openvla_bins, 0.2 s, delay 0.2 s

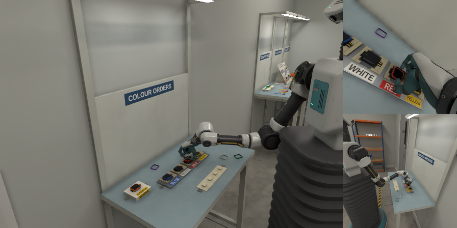R 94 257 1285, 4 95 31, -81 -16 56, 21, tips 17 22 107, 17 70 108, 6 45 63, -10 42 56, -22 42 51. Base. Camera 694, -4 -94 -33

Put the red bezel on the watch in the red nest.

128 131 129 128 128 128 14 128 128 128 128 128 128 128 128 128 128 128 128 128 128 128 128 128 128
